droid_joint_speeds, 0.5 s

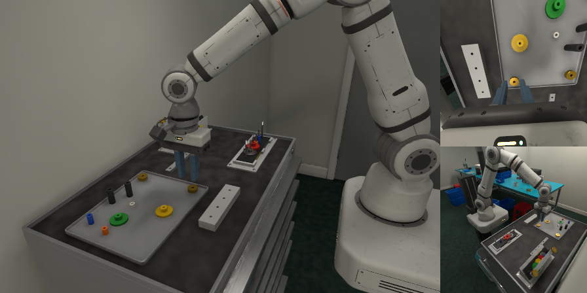R joints -23 23 104 0 54 -66, 530 194 68, 0 -1 -100, 100 -3 0, 25. Torso joints 517. Base. Camera 207 726 457, 36 -81 -46, -92 -40 -2

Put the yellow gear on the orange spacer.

[-0.20, 0.28, -0.32, 0.00, 0.04, 0.20, 0.77, 0.000, 0.000, 0.000, 0.000]
